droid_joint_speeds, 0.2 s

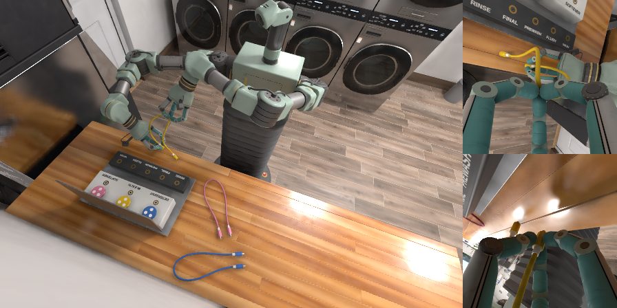R joints 78 76 -82 95 -84 95 -37, 415 -361 48, -6 62 -78, -93 -31 -17, 9, tips 0 -13 146, 11 7 146, -10 6 146. L joints 112 -21 -80 89 -133 98 43, 379 -299 228, 44 -36 -82, 63 -53 57, 3, tips 0 9 133, 9 -5 134, -8 -5 133. Torso joints 479. Base. Camera 832 73 866, -52 -12 -85, -34 94 8

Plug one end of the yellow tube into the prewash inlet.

[0.36, -0.24, 0.02, -0.25, -0.54, 0.40, 0.23, 0.94, 0.000, 0.000, 0.000, 0.000, 0.000, 0.000, 0.000, 0.000, 0.000, -0.17, 0.26, 0.06, -0.18, 0.49, -0.31, -1.18, 1.00, 0.000, 0.000, 0.000, 0.000, 0.000, 0.000, 0.000, 0.000, 0.000, 0.000, 0.000, 0.000, 0.00]
